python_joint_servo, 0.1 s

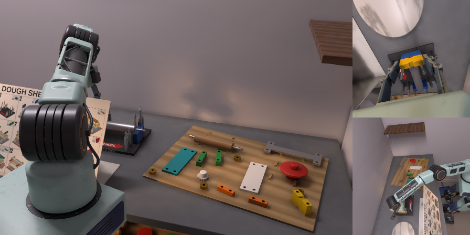R joints -32 73 22 37 -28 77 -56, 582 394 902, 3 -13 -99, 98 22 0, 75. Torso joints 407. Base. Camera -392 -473 1509, 80 41 -44, 47 -88 2
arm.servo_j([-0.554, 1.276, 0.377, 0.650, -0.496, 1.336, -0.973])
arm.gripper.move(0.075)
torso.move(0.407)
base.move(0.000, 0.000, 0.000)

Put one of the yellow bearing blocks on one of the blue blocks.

arm.servo_j([-0.554, 1.276, 0.377, 0.654, -0.497, 1.332, -0.971])
arm.gripper.move(0.085)
